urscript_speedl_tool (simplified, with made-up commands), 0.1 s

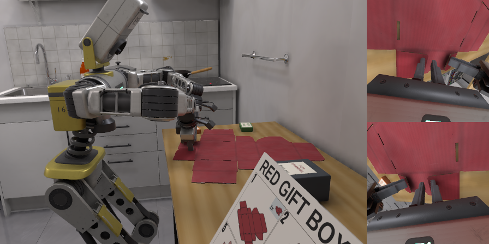R 13 389 1096, 7 87 49, -12 50 -86, 16. L 27 389 1192, -7 86 -50, -12 -50 -86, 16. Base. Camera 428, -1 26 97, 100 4 0

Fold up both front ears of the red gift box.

right: speedl(in_tool([0.001, 0.016, 0.024, 0.00, 0.00, 0.00]), a=5)
right: rq_move(218)
left: speedl(in_tool([-0.001, -0.015, 0.023, 0.00, 0.00, 0.00]), a=5)
left: rq_move(217)
set_base([0.000, 0.000, 0.00])
